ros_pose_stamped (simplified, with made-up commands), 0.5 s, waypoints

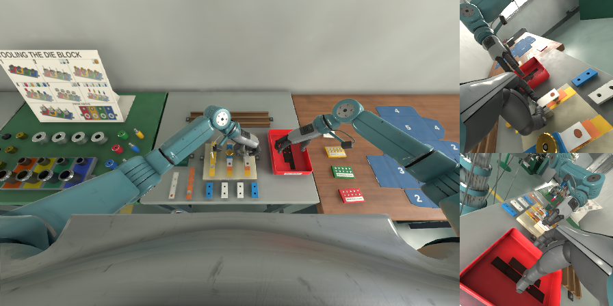R 415 -245 74, 0 0 -100, -1 100 0, 83, tips 15 -4 124, 24 91 125, 7 97 125. L 396 -70 56, -13 -3 -99, -3 100 -2, 6, tips 18 -31 107, 18 -61 109, 7 -44 64. Base. Head 0 62. Camera 111 0 610, 47 0 -88, 0 -100 0
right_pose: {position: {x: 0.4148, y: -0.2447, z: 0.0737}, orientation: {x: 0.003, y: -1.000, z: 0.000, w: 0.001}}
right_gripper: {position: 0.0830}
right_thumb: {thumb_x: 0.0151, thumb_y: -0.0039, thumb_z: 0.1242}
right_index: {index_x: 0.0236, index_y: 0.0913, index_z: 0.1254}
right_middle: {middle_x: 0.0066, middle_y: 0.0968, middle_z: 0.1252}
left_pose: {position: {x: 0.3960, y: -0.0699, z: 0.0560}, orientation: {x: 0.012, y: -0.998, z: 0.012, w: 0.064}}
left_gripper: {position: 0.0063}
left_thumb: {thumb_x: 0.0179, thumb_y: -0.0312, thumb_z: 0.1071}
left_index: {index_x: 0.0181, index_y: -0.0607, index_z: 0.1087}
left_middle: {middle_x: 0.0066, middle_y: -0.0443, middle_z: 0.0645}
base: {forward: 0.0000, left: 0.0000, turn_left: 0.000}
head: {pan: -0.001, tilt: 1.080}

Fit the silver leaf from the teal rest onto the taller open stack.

right_pose: {position: {x: 0.4149, y: -0.2447, z: 0.0781}, orientation: {x: 0.003, y: -1.000, z: 0.000, w: 0.001}}
right_gripper: {position: 0.0474}
right_thumb: {thumb_x: 0.0153, thumb_y: 0.0123, thumb_z: 0.1245}
right_index: {index_x: 0.0236, index_y: 0.0731, index_z: 0.1255}
right_middle: {middle_x: 0.0065, middle_y: 0.0732, middle_z: 0.1252}
left_pose: {position: {x: 0.3961, y: -0.0699, z: 0.0599}, orientation: {x: 0.012, y: -0.998, z: 0.012, w: 0.065}}
left_gripper: {position: 0.0132}
left_thumb: {thumb_x: 0.0169, thumb_y: -0.0269, thumb_z: 0.1070}
left_index: {index_x: 0.0173, index_y: -0.0669, index_z: 0.1083}
left_middle: {middle_x: 0.0066, middle_y: -0.0433, middle_z: 0.0675}
base: {forward: -0.0001, left: 0.0000, turn_left: 0.000}
